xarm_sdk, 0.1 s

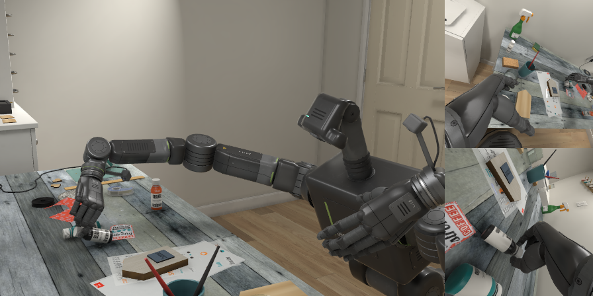R 752 -367 812, 49 0 -87, -1 100 0, 14, tips 15 24 124, 15 62 126, 6 44 71, -10 40 63, -22 40 57. L 432 241 998, -2 -88 -47, -90 -19 39, 96, tips 15 12 123, 21 -106 124, 4 -106 125, -13 -107 122, -28 -104 102. Camera 1010 806 1304, -49 -84 -23, -87 50 1
right.set_servo_cartesian([752.2, -367.2, 812.0, -179.9, 29.4, -179.7])
right.set_gripper_position(122)
right.move_thumb(15.2, 24.2, 124.3)
right.move_index(15.3, 62.2, 125.5)
right.move_middle(6.3, 43.7, 71.0)
right.move_ring(-9.9, 40.2, 62.7)
right.move_little(-21.6, 40.1, 56.6)
left.set_servo_cartesian([431.9, 241.2, 998.2, 139.8, -52.3, -44.3])
left.set_gripper_position(850)
left.move_thumb(15.0, 12.0, 123.1)
left.move_index(21.1, -105.7, 124.2)
left.move_middle(4.0, -106.2, 125.3)
left.move_ring(-12.6, -106.9, 121.5)
left.move_little(-28.1, -104.4, 102.2)

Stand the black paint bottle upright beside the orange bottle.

right.set_servo_cartesian([729.9, -367.4, 837.1, -180.0, 26.2, -179.7])
right.set_gripper_position(0)
right.move_thumb(15.2, 27.7, 123.7)
right.move_index(16.2, 58.1, 124.5)
right.move_middle(6.2, 43.6, 70.7)
right.move_ring(-9.9, 40.2, 62.6)
right.move_little(-21.3, 40.1, 56.5)
left.set_servo_cartesian([431.8, 241.2, 998.1, 139.9, -52.3, -44.3])
